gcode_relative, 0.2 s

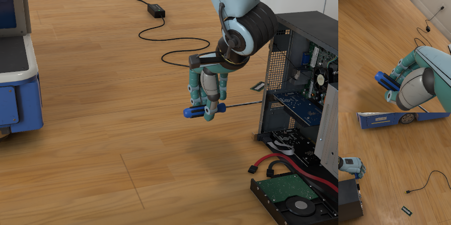R 443 614 91, -5 5 -100, -100 -7 4, 18, tips 18 38 148, 26 75 149, 4 74 149, -15 72 145, -33 71 130. Camera 1283 236 573, -83 29 -47, 32 95 3

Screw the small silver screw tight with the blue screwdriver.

G91 G1 X0.0 Y0.0 Z0.4 A0.0 B0.0 C0.0 S3.5
